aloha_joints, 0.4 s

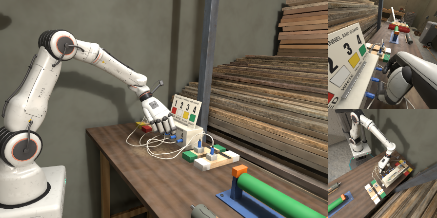R joints -32 20 98 -67 77 122, 659 179 67, 40 10 -91, 13 -99 -6, 18, tips 24 39 155, 24 95 157, 9 62 105, -14 57 94, -30 55 84. Torso joints 398. Base. Camera 266 -809 443, 33 91 -24, 94 -33 5
[-0.551, 0.340, 1.708, -1.169, 1.350, 2.126, 0.14, 0.024, 0.039, 0.155, 0.024, 0.095, 0.157, 0.009, 0.062, 0.105, -0.014, 0.057, 0.094, -0.030, 0.055, 0.084, 0.398, 0.000, 0.000, 0.000]

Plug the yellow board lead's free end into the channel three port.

[-0.572, 0.223, 1.754, -1.174, 1.432, 2.058, 0.16, 0.024, 0.037, 0.155, 0.024, 0.098, 0.157, 0.009, 0.062, 0.105, -0.014, 0.057, 0.094, -0.030, 0.055, 0.084, 0.398, 0.000, 0.000, 0.000]
